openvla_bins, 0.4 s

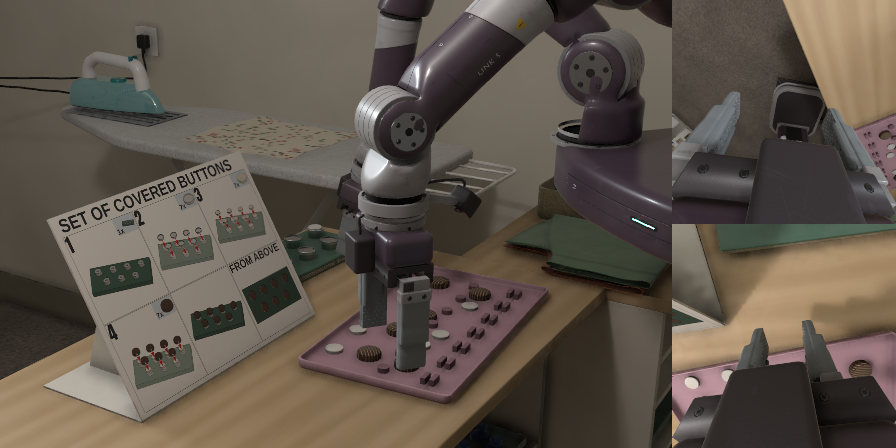R 28 34 1804, -22 87 44, 52 -27 81, 41. L 57 114 1084, 0 94 33, -33 -31 89, 94. Base. Camera 1503, 0 -94 -33

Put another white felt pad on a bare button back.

145 162 75 127 114 120 110 128 128 128 128 128 128 255 128 128 128
